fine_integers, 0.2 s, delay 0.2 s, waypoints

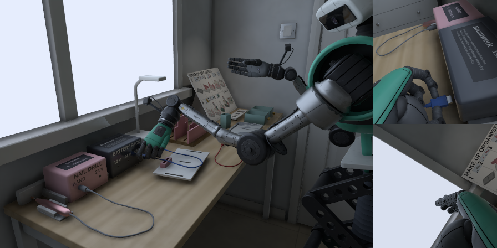R 534 -78 344, 48 86 17, 87 -48 1, 96, tips 15 -12 123, 21 106 124, 4 106 125, -13 107 122, -28 104 102. L 632 367 27, 34 10 -93, 38 -92 4, 5, tips 19 -32 107, 24 -59 109, 7 -45 62, -10 -43 56, -22 -41 51. Base. Camera -33 933 417, 62 -73 -29, -77 -64 -1
53385,-7757,34439,-14074,-8391,-16826,9600,1493,-1202,12307,2112,10564,12424,394,10632,12533,-1256,10667,12163,-2814,10436,10223,63232,36727,2712,-29952,-6106,-5604,477,1905,-3247,10690,2355,-5902,10863,675,-4547,6214,-976,-4292,5568,-2221,-4149,5093,0,0,0

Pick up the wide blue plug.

53378,-7767,34451,-14070,-8394,-16829,9600,1492,-1200,12307,2112,10562,12425,393,10631,12533,-1256,10666,12164,-2814,10435,10224,64026,36865,2672,-30015,-5815,-5244,0,2305,-4347,10090,2054,-4617,10057,675,-4546,6167,-1000,-4370,5470,-2191,-4144,5112,19,-30,3
